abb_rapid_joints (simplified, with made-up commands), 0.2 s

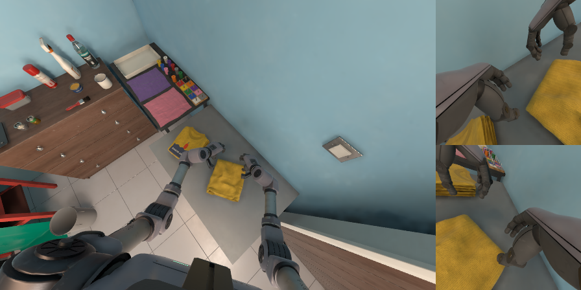R joints 3 -1 66 -147 38 145, 466 -82 90, -3 19 -98, 95 31 3, 48, tips 15 15 124, 23 78 126, 5 78 126, -14 78 122, -35 79 110. L joints 5 -1 67 -147 42 131, 484 81 110, 3 -8 -100, -85 52 -7, 50, tips 15 -16 124, 24 -80 125, 5 -81 125, -14 -81 122, -35 -82 109. Torso joints 683. Base. Camera 214 14 991, 35 9 -93, 25 -97 0
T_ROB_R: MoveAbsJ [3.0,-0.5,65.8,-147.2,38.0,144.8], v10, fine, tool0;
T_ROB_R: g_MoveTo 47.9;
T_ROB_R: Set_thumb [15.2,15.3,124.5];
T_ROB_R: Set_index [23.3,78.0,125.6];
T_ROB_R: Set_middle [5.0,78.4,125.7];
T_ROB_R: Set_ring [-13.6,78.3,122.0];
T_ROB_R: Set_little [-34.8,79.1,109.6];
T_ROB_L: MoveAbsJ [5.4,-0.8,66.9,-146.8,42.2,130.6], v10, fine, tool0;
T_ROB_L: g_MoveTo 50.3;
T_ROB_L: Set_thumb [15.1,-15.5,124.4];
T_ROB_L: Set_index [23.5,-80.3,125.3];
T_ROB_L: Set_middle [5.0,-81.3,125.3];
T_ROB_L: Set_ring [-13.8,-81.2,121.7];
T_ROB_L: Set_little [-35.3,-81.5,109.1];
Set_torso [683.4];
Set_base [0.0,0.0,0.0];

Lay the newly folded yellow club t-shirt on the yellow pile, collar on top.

T_ROB_R: MoveAbsJ [4.0,-0.8,63.3,-147.5,36.9,144.8], v50, fine, tool0;
T_ROB_R: g_MoveTo 48.3;
T_ROB_R: Set_thumb [15.4,15.6,124.5];
T_ROB_R: Set_index [23.2,78.2,125.6];
T_ROB_R: Set_middle [5.0,78.5,125.6];
T_ROB_R: Set_ring [-13.4,77.7,122.0];
T_ROB_R: Set_little [-34.6,79.3,109.6];
T_ROB_L: MoveAbsJ [6.1,-2.2,62.6,-147.5,38.7,135.4], v150, fine, tool0;
T_ROB_L: g_MoveTo 47.0;
T_ROB_L: Set_thumb [15.1,-19.5,124.4];
T_ROB_L: Set_index [23.5,-76.3,125.3];
T_ROB_L: Set_middle [5.0,-79.3,125.3];
T_ROB_L: Set_ring [-13.8,-79.2,121.7];
T_ROB_L: Set_little [-35.5,-80.2,109.1];
Set_base [-0.1,0.0,0.0];
